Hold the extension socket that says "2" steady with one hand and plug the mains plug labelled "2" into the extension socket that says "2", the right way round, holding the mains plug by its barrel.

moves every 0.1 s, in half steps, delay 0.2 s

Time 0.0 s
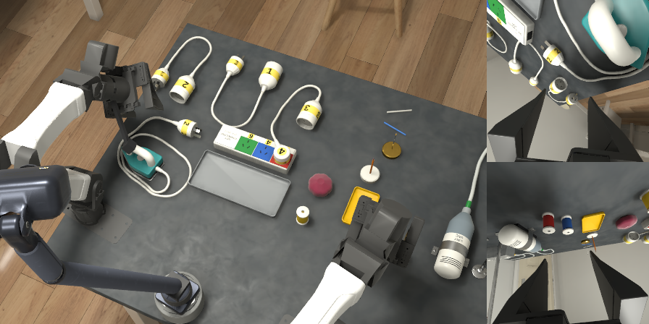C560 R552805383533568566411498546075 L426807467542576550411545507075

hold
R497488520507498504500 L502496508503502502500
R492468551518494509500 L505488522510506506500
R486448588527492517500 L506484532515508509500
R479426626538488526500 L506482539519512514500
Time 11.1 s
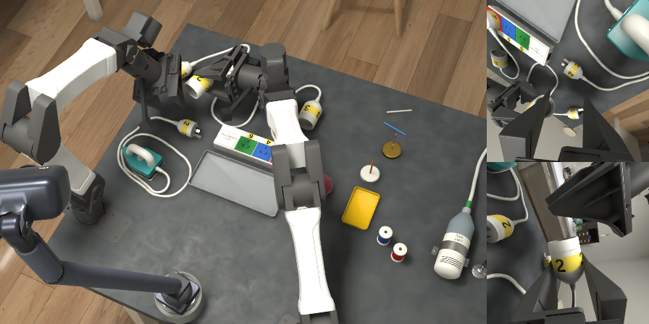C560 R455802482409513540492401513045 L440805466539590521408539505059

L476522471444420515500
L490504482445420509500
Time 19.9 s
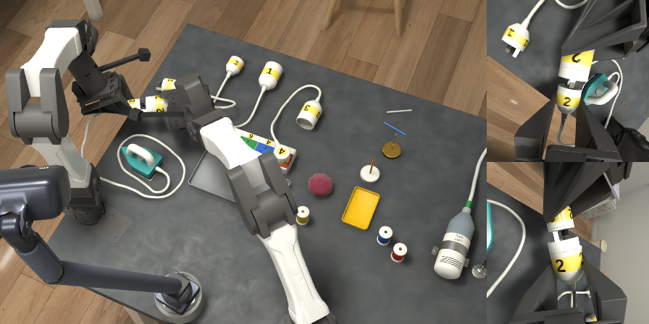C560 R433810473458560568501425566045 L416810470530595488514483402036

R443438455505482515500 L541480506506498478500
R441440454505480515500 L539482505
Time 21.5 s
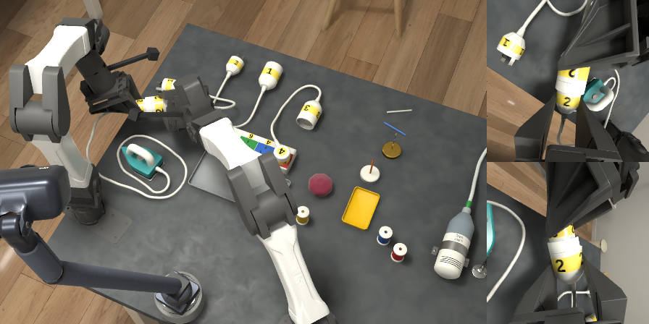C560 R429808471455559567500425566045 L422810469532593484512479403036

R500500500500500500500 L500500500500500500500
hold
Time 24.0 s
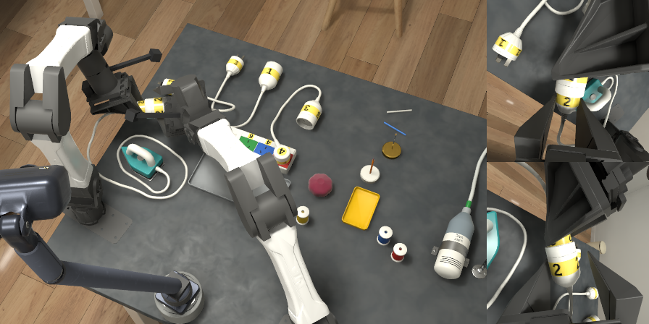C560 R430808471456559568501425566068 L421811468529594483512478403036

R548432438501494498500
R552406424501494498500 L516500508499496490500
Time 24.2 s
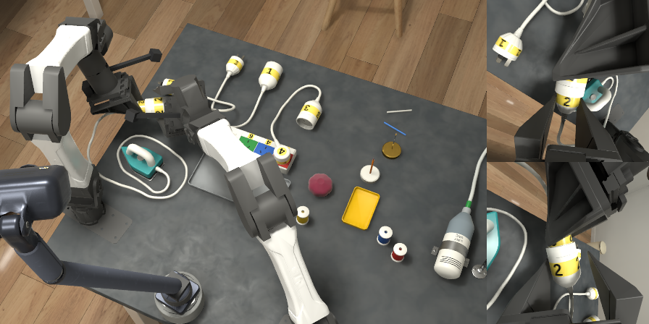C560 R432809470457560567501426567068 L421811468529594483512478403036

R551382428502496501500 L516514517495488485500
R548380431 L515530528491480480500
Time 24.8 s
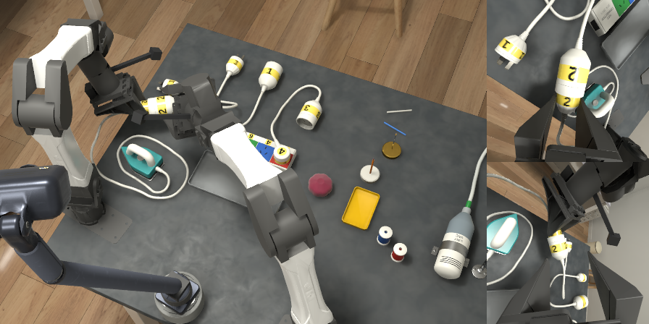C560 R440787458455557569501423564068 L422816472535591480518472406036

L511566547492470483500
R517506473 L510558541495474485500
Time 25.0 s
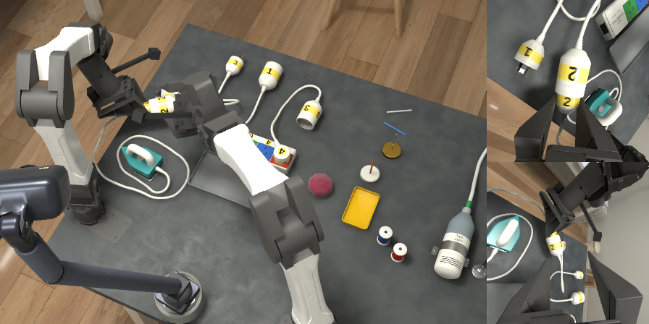C560 R441784456455557569501423564068 L422821474539590479523468408036

L508548533
L506534525
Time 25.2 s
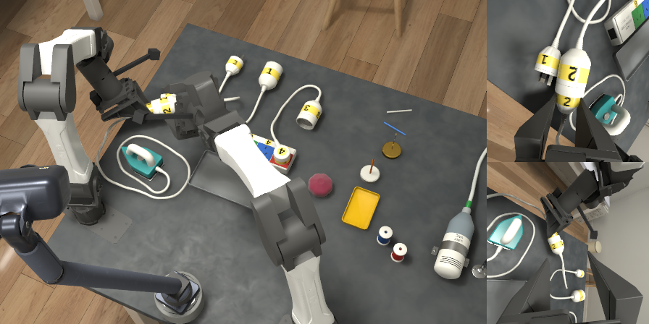C560 R441785455456559568500425566068 L423826476543588479526465410036

hold
hold
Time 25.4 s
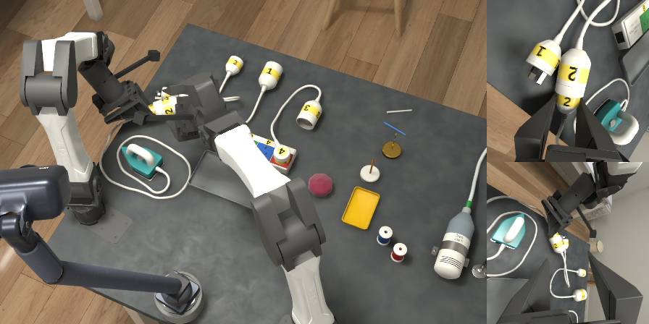C560 R442785454456560567500425566068 L423828478544587480528465411036

L501512510
hold
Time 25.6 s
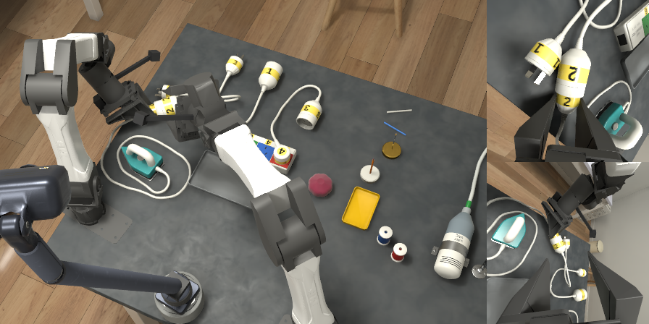C560 R442785454456560567500425566068 L423828479545587481528466410036

hold
hold
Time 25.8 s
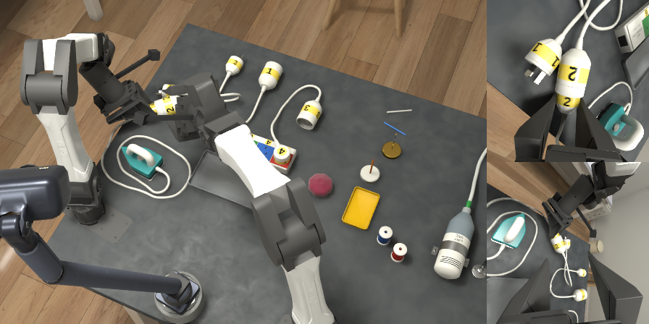C560 R442785454456560567500425566068 L424828479546587482529466410036

L500512504497492498511
hold
hold
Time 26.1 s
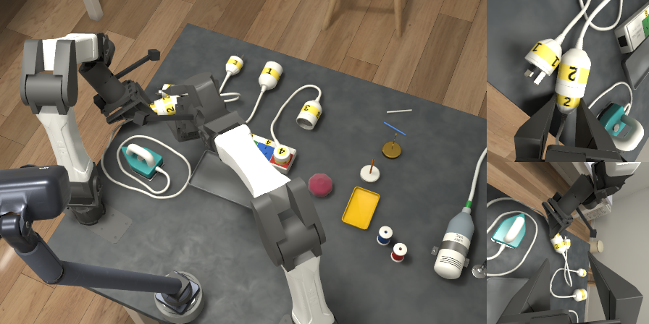C560 R442785454456560567500425566068 L424828479546587482529466410036

hold
L499510502497494498513
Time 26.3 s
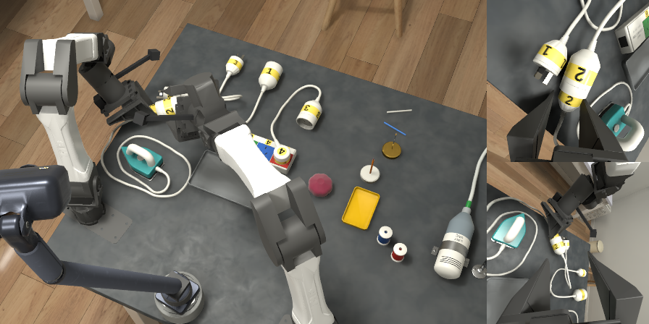C560 R442785454456560567500425566068 L423829479546587482529466411047

hold
L498514503498496499500
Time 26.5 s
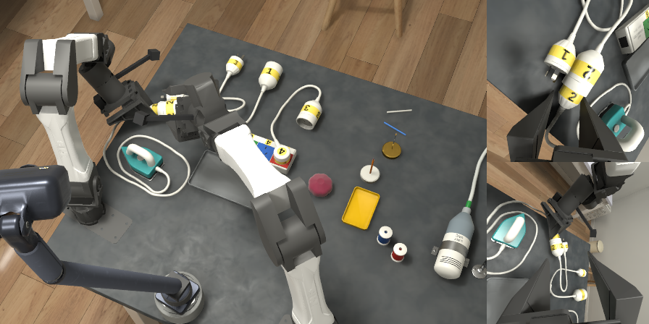C560 R442785454456560567500425566068 L424828479546587482530466411057

hold
L496496510501500498500
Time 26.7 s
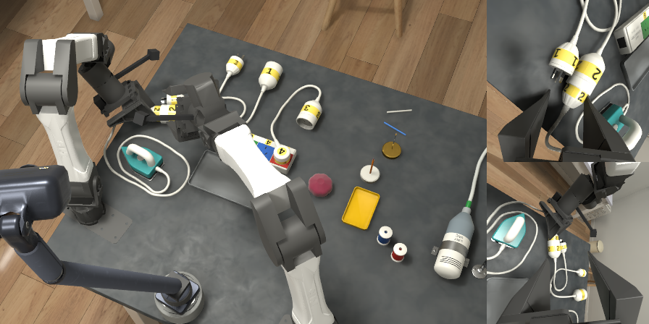C560 R442785454456560567500425566068 L424828479546587481530465411060

L492466516508506498500
L480434521511508497500
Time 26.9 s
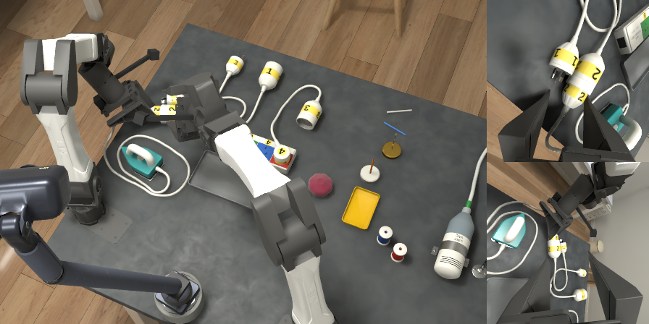C560 R442785454456560567500425566068 L424828479546587481530465411060

L466408521511508497500
L455394505
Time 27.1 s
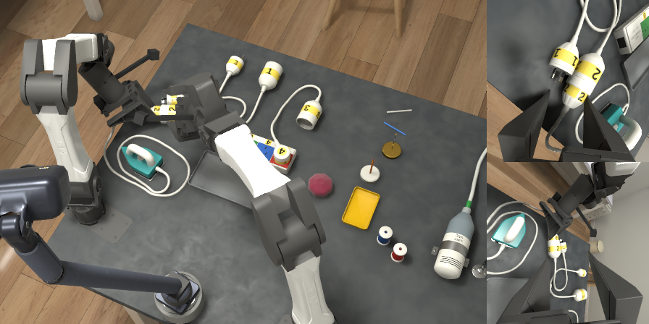C560 R442785454456560567500425566068 L424827479547586481529465411060

L449394476
L451402446
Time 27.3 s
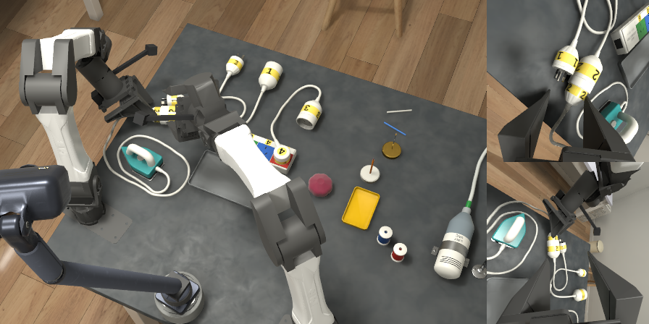C560 R442785454456560567500425566068 L421822482547587484528468410060

L459416430
L465432431
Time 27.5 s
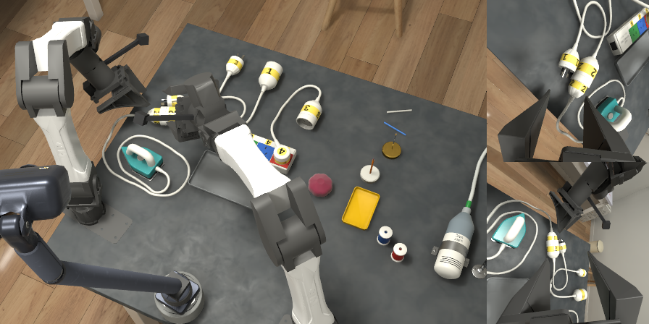C560 R442785454456560567500425566068 L417815483548587486528470409060

L471446440496508502500
L479460454
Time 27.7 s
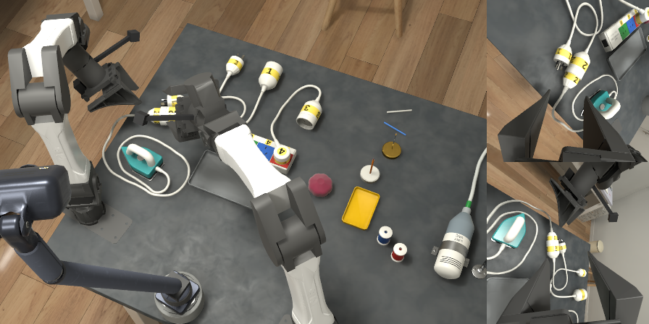C560 R442785454456560567500425566068 L414810478548586486528469409060

L485474467
hold
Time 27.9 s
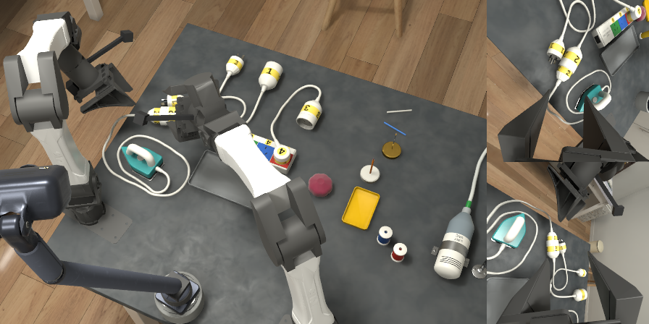C560 R442785454456560567500425566068 L413806475548586485528468409060

hold
hold
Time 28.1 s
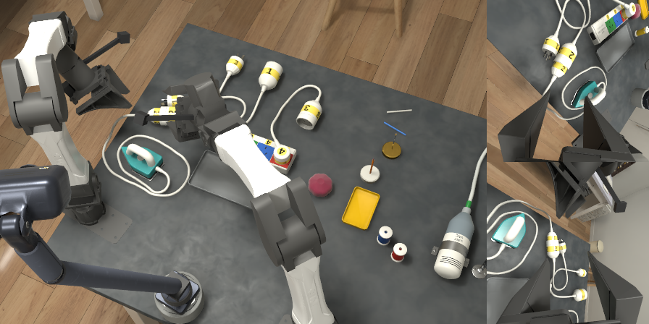C560 R442785454456560567500425566068 L412805473548586482527467410060

hold
hold
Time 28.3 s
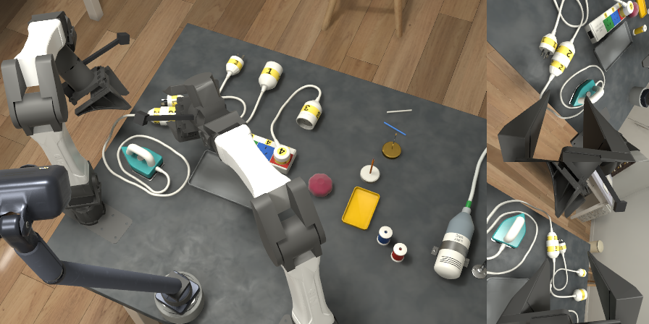C560 R442785454456560567500425566068 L412805472548586482526466410060

hold
hold
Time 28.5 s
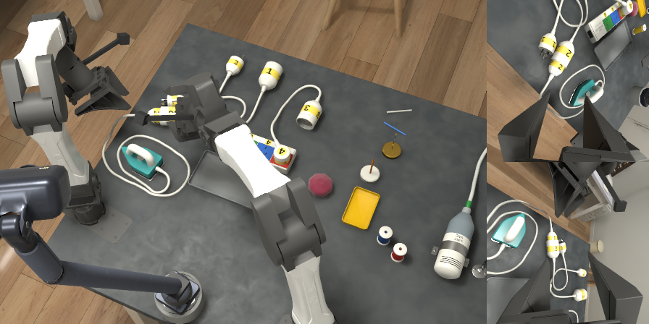C560 R442785454456560567500425566068 L412805472548586482526466409060

hold
hold
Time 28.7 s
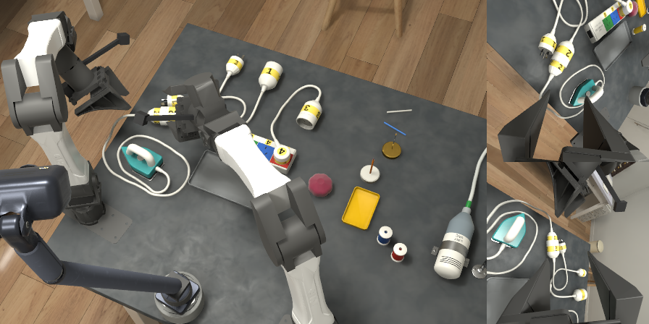C560 R442785454456560567500425567068 L412805472548586482526466409060

hold
hold
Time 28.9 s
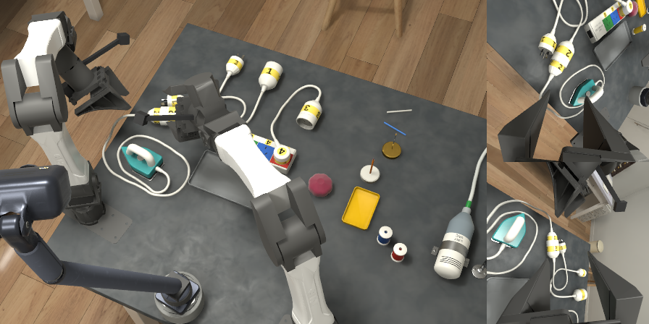C560 R442785454456560567500425567068 L412805472548586482526466409060

hold
hold
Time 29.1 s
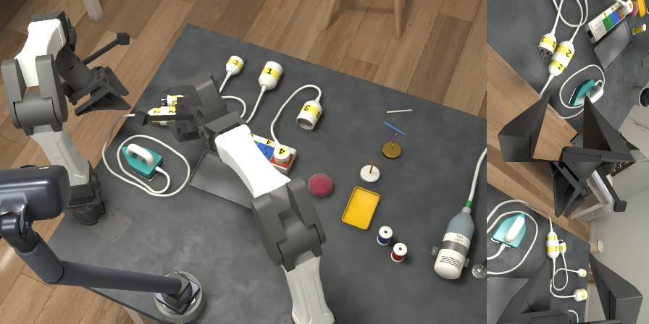C560 R442785454456560567500425567068 L412805472548586482526466409060

done
